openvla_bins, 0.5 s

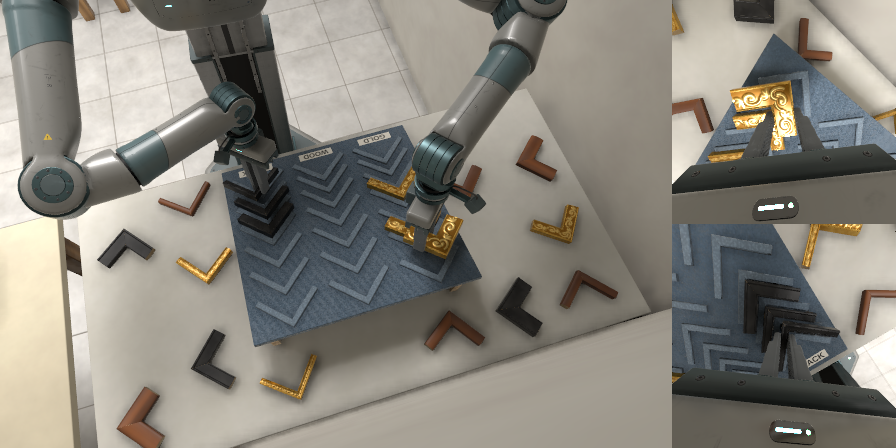R -183 -93 1099, 7 54 84, -87 -37 32, 13. L 190 28 979, 7 53 84, -48 76 -44, 38. Base. Camera 1086, -2 -37 -93

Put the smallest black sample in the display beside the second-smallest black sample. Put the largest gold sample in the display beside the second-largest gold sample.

130 132 138 126 128 128 0 126 138 137 128 128 128 56 128 128 128
